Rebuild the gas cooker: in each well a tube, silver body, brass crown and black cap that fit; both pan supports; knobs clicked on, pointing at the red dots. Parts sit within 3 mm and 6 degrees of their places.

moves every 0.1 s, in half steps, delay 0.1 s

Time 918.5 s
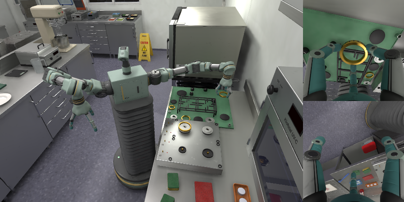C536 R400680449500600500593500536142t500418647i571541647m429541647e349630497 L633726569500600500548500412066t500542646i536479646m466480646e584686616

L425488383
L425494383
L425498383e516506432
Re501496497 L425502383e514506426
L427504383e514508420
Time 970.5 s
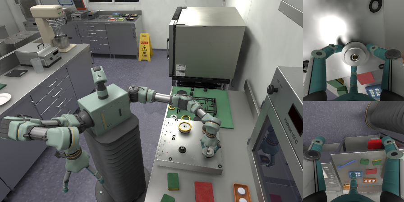C536 R421680366500600500572500569142t500418647i571541647m429541647e355630392 L577746446500600500600500497068t500544646i533481645m463479646e547695510

L497492503t500502500i502499500m498499500
L497476503t500503500i502498500m497499500
L496458508t500503500i503498500m497498500
L489442525500502500500t500506500i508495500m495497500
L478438549500504500500t500503500i508495501m496498501
L465446581500510500500e512486584
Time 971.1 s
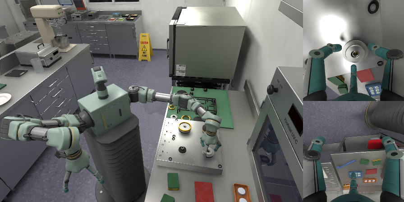C536 R421680366500600500572500569142t500418647i571541647m429541647e355630392 L576739449500600500600500496081t500550646i540477646m457476646e548691514

L454458605500518500500
L449472622500524500500
L447482628501526502500m501500500
L445488629501526502500
L443494630501526502500
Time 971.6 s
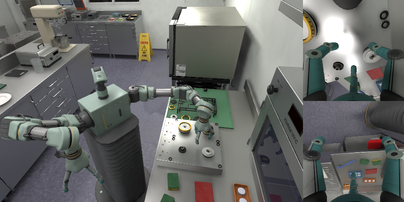C536 R421680367500600500572500569142t500418647i571541647m429541647e355630392 L567733470501600500599499483084t500550646i543475646m456475647e549690540

L442496628501528502500
L442498628501528502500
L442500628501528502500
L443502630501526502500
L443504630500526500500
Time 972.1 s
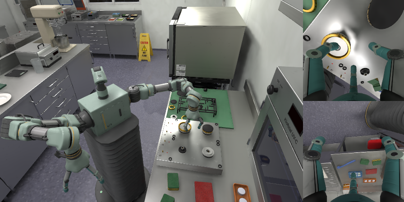C536 R421680367500600500572500569142t500418647i571541647m429541647e355630392 L555733499500600500593499462083t500550646i543475646m457475647e542690567

L442506628500526500500
L442510628501528502500
L444512625501528502500
L444518625501528502500
L444522625500526500500
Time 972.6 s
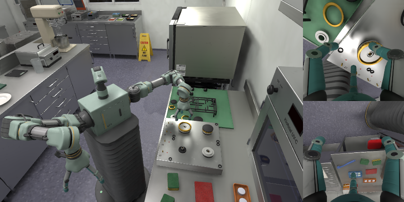C536 R421680367500600500572500569142t500418647i571541647m429541647e355630392 L543736525500600499583500445083t500550646i543475646m457475647e526687593

L447532618502524499500
L451540608502522499500
L462550584
L471554562500510500500e436494542
L482548535e466504519
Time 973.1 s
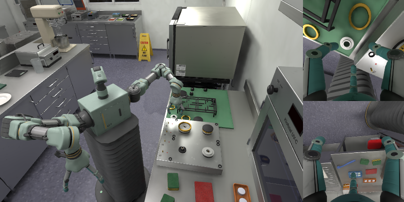C536 R421680367500600500572500569142t500418647i571541647m429541647e355630392 L535744545500600500575500434083t500550646i543475646m457475647e505683610

L491538518
L496522506
hold
hold
hold
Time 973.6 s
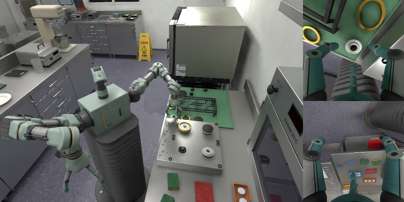C536 R421680367500600500572500569142t500418647i571541647m429541647e355630392 L533750548500600500574500433083t500550646i543475646m457475647e503684611

hold
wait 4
L498510501t500495500i496503500m504502500
L498524501
L498538501501500502500t500495500i496503500m504502500
L498542501t500496500i495503499m506503499
